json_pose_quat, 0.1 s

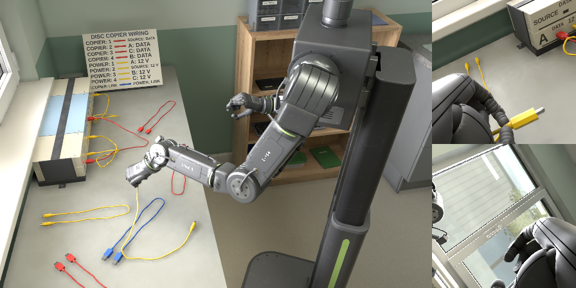R 336 -105 1063, 83 27 -49, 37 40 84, 13, tips 14 21 90, 14 58 91, 5 36 63, -9 34 56, -18 33 50. L 582 129 888, 16 -29 -94, -86 -51 1, 0, tips 14 -31 90, 16 -43 91, 5 -38 52, -9 -36 47, -18 -35 43. Base. Camera 45 949 1783, 24 -75 -62, -95 -31 1
{"right": {"position": [0.336, -0.105, 1.063], "rotation": [0.346, 0.408, 0.762, 0.366], "gripper": 0.013, "thumb": [0.014, 0.021, 0.090], "index": [0.014, 0.058, 0.091], "middle": [0.005, 0.036, 0.063], "ring": [-0.009, 0.034, 0.056], "little": [-0.018, 0.033, 0.050]}, "left": {"position": [0.582, 0.129, 0.888], "rotation": [0.089, 0.858, -0.485, 0.143], "gripper": 0.000, "thumb": [0.014, -0.031, 0.090], "index": [0.016, -0.043, 0.091], "middle": [0.005, -0.038, 0.052], "ring": [-0.009, -0.036, 0.047], "little": [-0.018, -0.035, 0.043]}, "base": [0.000, 0.000, 0.000]}

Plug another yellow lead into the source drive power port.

{"right": {"rotation": [0.347, 0.407, 0.762, 0.366], "little": [-0.017, 0.033, 0.049]}, "left": {"position": [0.583, 0.128, 0.887], "rotation": [0.089, 0.858, -0.486, 0.143], "thumb": [0.017, -0.047, 0.080], "index": [0.020, -0.028, 0.079], "ring": [-0.009, -0.036, 0.046]}}
